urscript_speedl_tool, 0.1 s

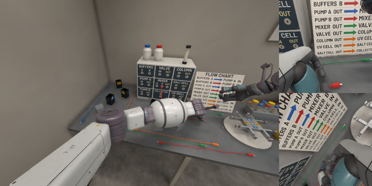R 488 370 509, -89 32 33, 42 87 27, 7, tips 24 39 133, 26 78 136, 8 54 93. L 433 576 512, 48 87 -4, -3 -3 -100, 6, tips 24 -39 133, 26 -77 135, 8 -54 93. Base. Camera 1414, 0 58 82, 100 0 0

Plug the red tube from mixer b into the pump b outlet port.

speedl(in_tool([0.000, 0.000, 0.000, 0.00, 0.00, 0.00]), a=5) # right
rq_move(241) # right
set_thumb([0.000, 0.000, 0.000]) # right
set_index([0.000, 0.000, 0.000]) # right
set_middle([0.000, 0.000, 0.000]) # right
speedl(in_tool([-0.009, 0.001, 0.009, 0.00, 0.00, 0.00]), a=5) # left
rq_move(242) # left
set_thumb([0.000, 0.000, 0.000]) # left
set_index([0.000, 0.000, 0.000]) # left
set_middle([0.000, 0.000, 0.000]) # left
set_base([0.000, 0.000, 0.00])
